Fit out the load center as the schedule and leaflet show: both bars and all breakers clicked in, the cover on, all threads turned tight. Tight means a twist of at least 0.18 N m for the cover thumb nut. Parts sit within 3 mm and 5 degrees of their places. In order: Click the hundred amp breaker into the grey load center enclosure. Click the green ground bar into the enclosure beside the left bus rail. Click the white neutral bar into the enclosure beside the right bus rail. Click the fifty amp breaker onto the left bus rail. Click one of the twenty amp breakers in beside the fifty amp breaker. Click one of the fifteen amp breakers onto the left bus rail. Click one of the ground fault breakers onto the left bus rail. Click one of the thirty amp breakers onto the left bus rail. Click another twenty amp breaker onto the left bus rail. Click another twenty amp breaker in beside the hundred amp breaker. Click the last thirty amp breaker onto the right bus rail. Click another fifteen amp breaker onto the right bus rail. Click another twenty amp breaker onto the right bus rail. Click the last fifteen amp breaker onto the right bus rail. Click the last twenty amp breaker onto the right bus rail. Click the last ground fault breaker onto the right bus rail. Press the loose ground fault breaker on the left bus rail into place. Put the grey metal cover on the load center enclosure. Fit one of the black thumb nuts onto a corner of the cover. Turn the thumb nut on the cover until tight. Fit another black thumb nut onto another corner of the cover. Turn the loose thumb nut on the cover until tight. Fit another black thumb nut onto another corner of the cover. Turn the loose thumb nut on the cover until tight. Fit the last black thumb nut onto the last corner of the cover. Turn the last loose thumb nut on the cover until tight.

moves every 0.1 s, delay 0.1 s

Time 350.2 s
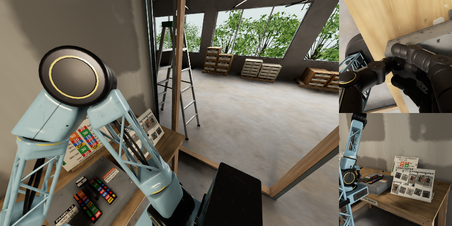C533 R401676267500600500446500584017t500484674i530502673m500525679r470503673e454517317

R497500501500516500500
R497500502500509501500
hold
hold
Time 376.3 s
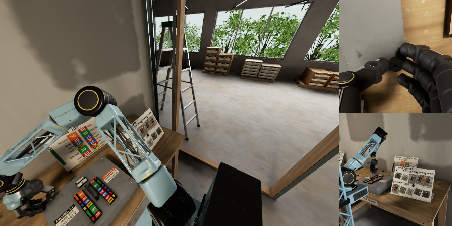C533 R335676309500600500425500433019t500478677i530515677m500521678r470514677e427554355

R500501499500549500500
R500501499500549500500e499486479
R500501499500549500500
R500501499500549500500
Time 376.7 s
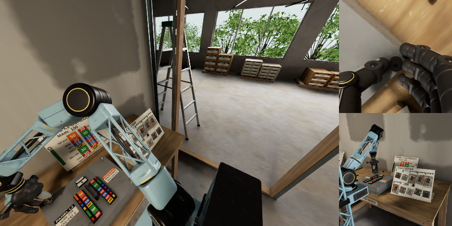C533 R335676309500600500400500497019t500478677i530515677m500521678r470514677e427547346

R500501499500550500500e499487477
R500501499500551500500
R500501500500551500500e498489477
R500501499501551500500
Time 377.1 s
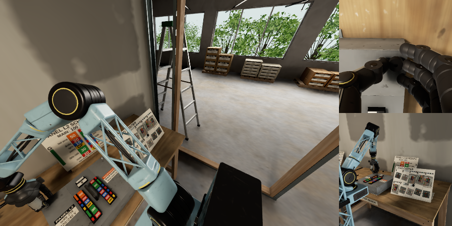C533 R336676308500600499423500564019t500478677i530515677m500521678r470514677e427541336

R500501500501551500500e498491477
R499501500500551500500
R499501500500551500500
R499501500500550500500
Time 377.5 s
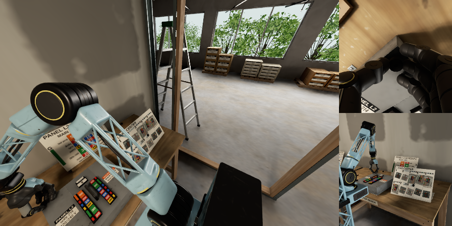C533 R335676308500600499485501599019t500479677i530515677m500521678r470514677e426537327

R499501500501550500500e497494478
R500501500501551500500t500506498m500492498
R500501501500551500500
R500501500500551500500
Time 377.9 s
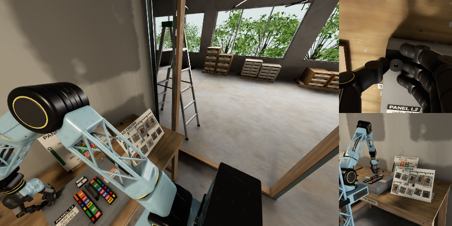C533 R335676308500600500554500584019t500479676i530515677m500522679r470514677e426535317

R500501501500546500500t500505498e497498481
R500501501501528500500
hold
R500501500500501500500
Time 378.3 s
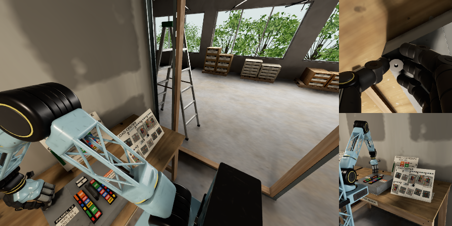C533 R335676308500600500589500546019t500479676i530515677m500521679r470514677e425533310

Rt500507497i500499500m500491497
Rt500508497m500490497
Rt500505498m500493498
R500500501t500501500i500501500m500498500
Rt500499500m500501500
R500500500500499500500t500499500i500502500r500501500
R500500500500497500500t500499500i500502500m500501500r500502500
R500500500500489500500t500499500i500502500m500501500
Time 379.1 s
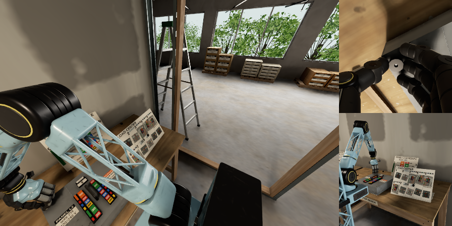C533 R335676308500600500588500547022t500477676i530516677m500523679r470514677e425533310

R500500500500478500500t500496500i500504500m500504500r500504500
R500500500500465500500t500493500i500508501m500507500r500510501
R500499500500455500500t500495500i500508501m500505500e502504522
R501499500500450500500i500506501m500501500r500507501
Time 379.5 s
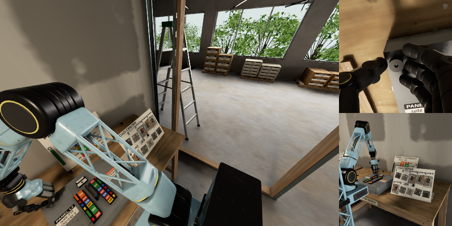C533 R335676308500600500565500576031t500473676i530521677m500528679r470521678e425534313

R501500501500449500500m500498499r500504500
R501501500499449500500i500502500r500502500
R500500499499450500500e502508525
R500500500500450500500i500501500
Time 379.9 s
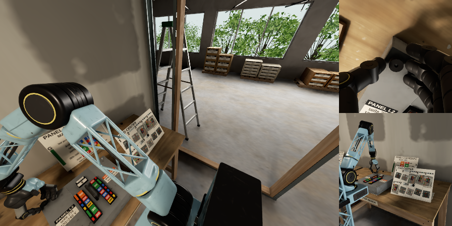C533 R335676308500600500498500600032t500471676i530526678m500527678r470526678e426536322

R501500501500450500500
R501500500500449500500e501510526
R501500501499449500500t500500499
R501500501499450500500
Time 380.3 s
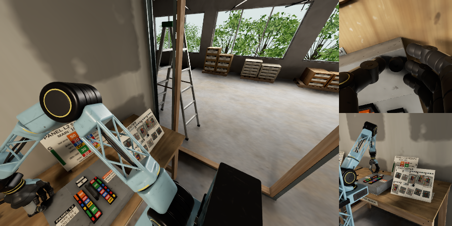C533 R335676308500600500433499574032t500471676i530526678m500527678r470526678e427539332

R500501500500450499500
R500500499500451500500e500514523
R500500501500451500500
R500500502500452500500
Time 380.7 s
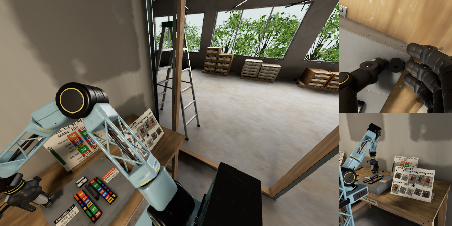C533 R336676308500600500401500512032t500471676i530526678m500527678r470526678e428544341

R500500500500452500500e500517523
R500501499500451500500
R500500501500451499500
R500500500500452499500e499518521
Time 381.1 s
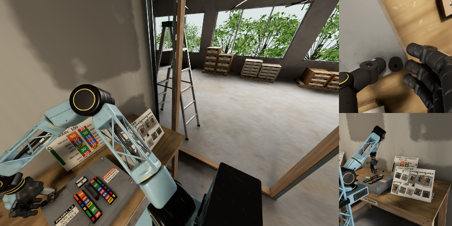C533 R336676308500600500416500445032t500471676i530526678m500527678r470526678e428550351

R499500500500452500500
R500501501499453500500
R500500500500453500500e499519519
R499500500500454500500
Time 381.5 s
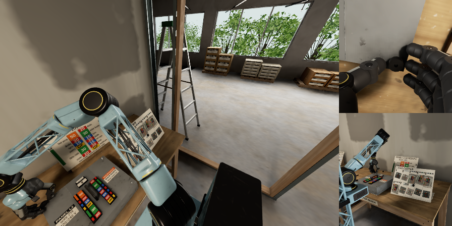C533 R335676309500600500469500405032t500471676i530526678m500527678r470526678e428557359

R500500500500454500500
R500500500500454500500e499520515
R500500500500453500500
R499501500500453500500
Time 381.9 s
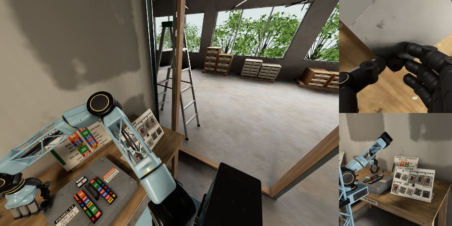C533 R335676309500600500534500406032t500471676i530526678m500527678r470526678e427565366

R499500499500454500500e498519512
R500500499500455500500
R500500501500455500500e498520512
R500500500500455500500
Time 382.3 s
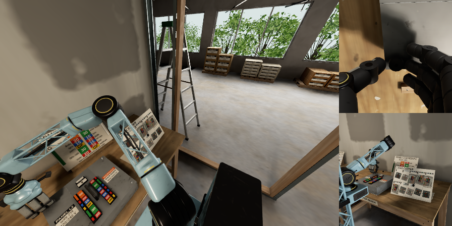C533 R335676309500600500585500447032t500471676i530526678m500527678r470526678e427573371

R500500499500455500500
R500501499500460500500e498515507
R500501499500470500500
R500503500500481500500
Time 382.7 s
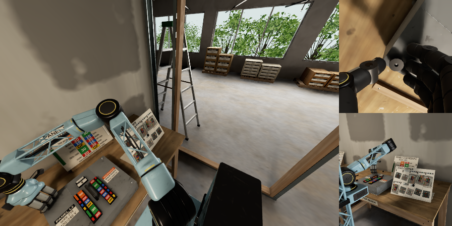C533 R335676308500600500600500504032t500471676i530526678m500527678r470526678e426580375

R500503500500491500500
R501503500500497500500
hold
hold
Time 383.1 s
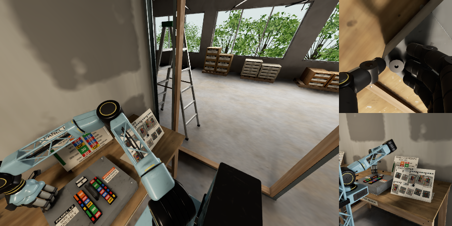C533 R335677308500600500599500517032t500471676i530526678m500526678r470526678e426582376

R500500500t500502500i500498500m500498500r500497500
R500498500t500506500i500496500m500494500r500496500
R500498500500501500500t500504500m500496500r500495500
R500498500500502500500t500504500i500496500m500496500r500496500
R500499500500503500500t500504500i500496500m500501500r500496500
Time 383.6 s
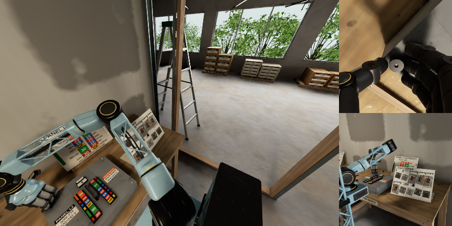C533 R335676308501600500599500516025t500475676i530523678m500524678r470522678e426582375

R500499500500506501500t500504500i500496500r500496500
R500499500500519500500t500501500i500496500e501495498
R500500501500534500500t500506498i500498499m500494498r500498499
R500500501500543500500t500513495i500496498m500490497r500495498e501486493
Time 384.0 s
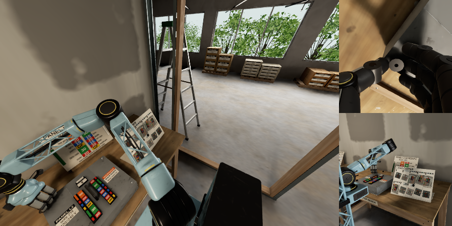C533 R335676308500600500600500497024t500477676i530518678m500525678r470518678e426580375

R501500501500545500500t500519492i500493497m500488497r500492497
R501499500500545500500t500517493m500489497e501484490
R501499499500545500500t500517493i500495499m500487497r500494498
R502499499500545500500i500497499m500486496e501483489
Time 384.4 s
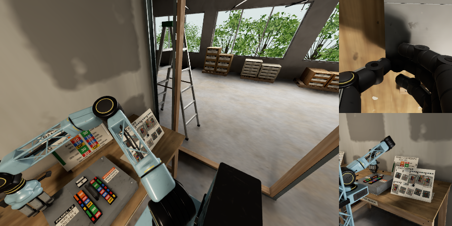C533 R335676309500600500578500438019t500481675i530512675m500523678r470511675e427574372

R502499499500546500500
R502500499500546500500i500498500
R502499498500546500500t500515494i500499500e501481485
R501499498500547500500t500514494
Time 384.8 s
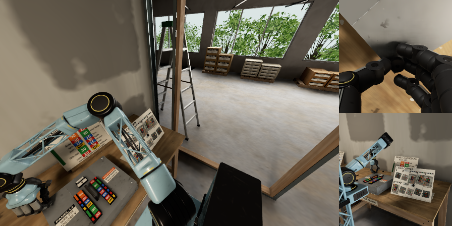C533 R335677309500600500524500403018t500482675i530510675m500523678r470508674e427566366

R501499498500547500500i500501500r500501500e500482484
R501499497500547500500t500513495i500501501m500487496r500501501
R500500497500547500500e499483482
R500499497500547500500i500501501r500501501
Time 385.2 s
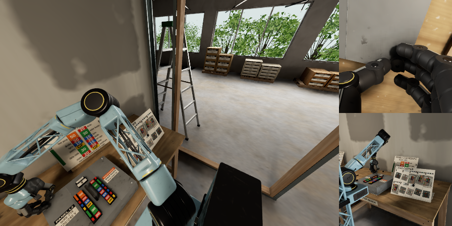C533 R336677309500600500458500409018t500481675i530510675m500523678r470509675e428559360

R500499498500547500500t500512495i500501500m500488496
R499499498500548500500t500511496m500489497r500501500e499483479
R499499498501549500500i500501500
R499500498500549500500t500511496e498485479
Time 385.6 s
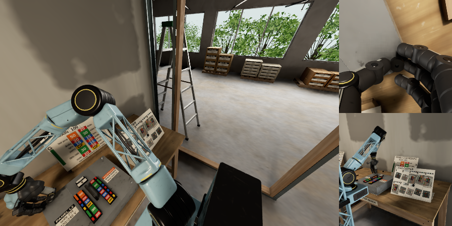C533 R336676309500600500410500456019t500480675i530511675m500523678r470510675e428551352

R499499498500548500500
R499499499500548500500m500490497e499487478
R498500498501549500500t500511496
R498500499501549500500i500501501r500501501
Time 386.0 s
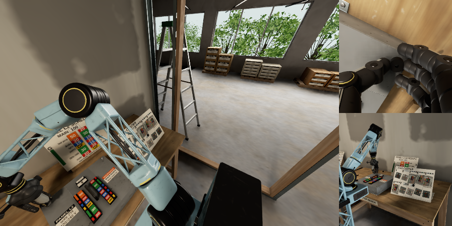C533 R336676309500600500403500523019t500480675i530511675m500522678r470511675e427545343

R498500499500550500500e499488478
R499499500500551501500i500501500
R499500500500551501500t500510496
R498499500501551500500e498491477
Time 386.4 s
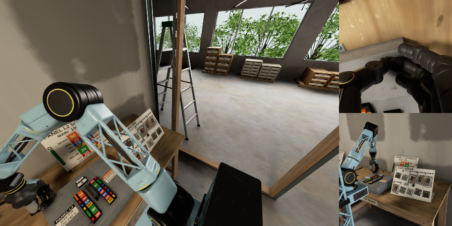C533 R336676308500600500442500581019t500480675i530512676m500522678r470512676e427540333

R498500501500551500500m500490497
R499500501500551500500
R499499501500550500500t500511496m500489497
R499500501501550500500i500499500r500499499e498494478
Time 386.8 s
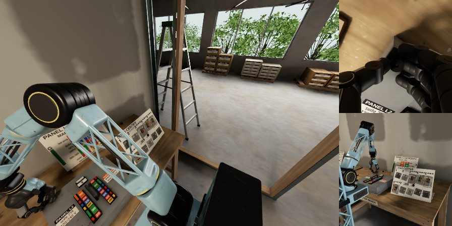C533 R335676308500600500511500599019t500480675i530513676m500522678r470512676e426537324

R500499501501551500500
R500499502500551500500r500499500
R500500502500551500500
R500499502500543500500
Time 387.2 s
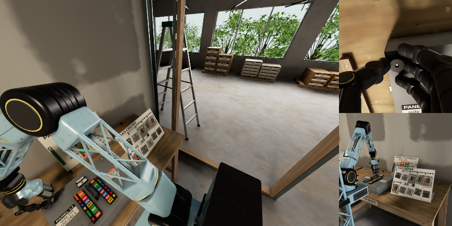C533 R335676308500600499574500568019t500480675i530512676m500522679r470511676e425534315

R501499501501525500500
Rt500509497i500501501m500490497r500501500
hold
Rt500508497
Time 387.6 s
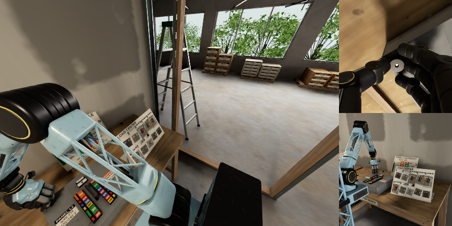C533 R335676308500600500591500541019t500480676i530513676m500523679r470511676e425533309

Rt500505498m500494498
Rt500501500m500499500
Rt500499500m500501500
R501500501500499500500i500501500
R500500501500495500500m500501500r500501500e500501507
R500500500500486500500t500500499i500502500m500502500r500502500
R500500500499475500500t500496499i500504499m500504499r500505500
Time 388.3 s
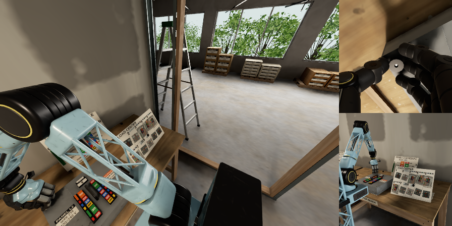C533 R335676309500600500589500546023t500478676i530514677m500524679r470512676e425534310

R501500500500462500500t500492499i500510500m500506499r500512501
R501500500500452500500t500492500i500510502m500504500r500512502
R501500499500448500500t500495500i500509502m500501500e502506524
R500500499499448500500t500499500m500498500r500505501
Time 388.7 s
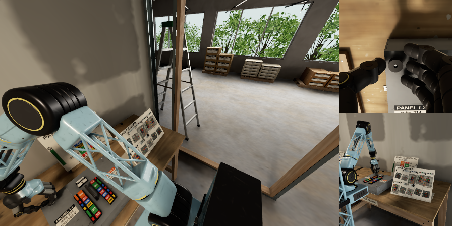C533 R335676308500600500550500587034t500471675i530523677m500529678r470523677e425534316

R501500500499449500500
R501499500500449500500
R500500500500450500500i500501500e501509524
R500500500500450500500
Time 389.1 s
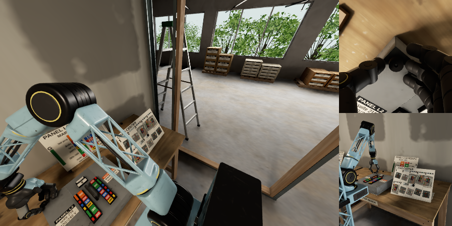C533 R335676308500600500479500598033t500471675i530526678m500527678r470526678e426537325

R501501501499450499500
R501499500499450500500e501511525
R500500500500451500500
R500500501500451500500e501513525
